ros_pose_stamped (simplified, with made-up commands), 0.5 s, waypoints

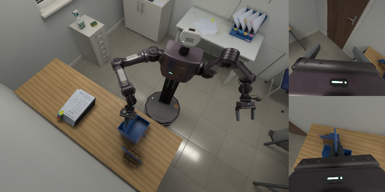R 660 -227 1174, 70 5 -71, 7 -100 -1, 4. L 345 555 1292, 79 36 -50, 46 -88 10, 110. Base. Camera 903 -28 2256, -43 -13 -89, -35 94 3
right_pose: {position: {x: 0.6596, y: -0.2268, z: 1.1740}, orientation: {x: -0.925, y: -0.032, z: -0.378, w: 0.016}}
right_gripper: {position: 0.0037}
left_pose: {position: {x: 0.3450, y: 0.5548, z: 1.2925}, orientation: {x: -0.834, y: -0.230, z: -0.495, w: 0.077}}
left_gripper: {position: 0.1100}
base: {forward: 0.0000, left: 0.0000, turn_left: 0.000}

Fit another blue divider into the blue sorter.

right_pose: {position: {x: 0.6534, y: -0.2099, z: 1.1700}, orientation: {x: -0.919, y: 0.101, z: -0.379, w: -0.041}}
right_gripper: {position: 0.0000}
base: {forward: 0.0003, left: -0.0001, turn_left: 0.000}
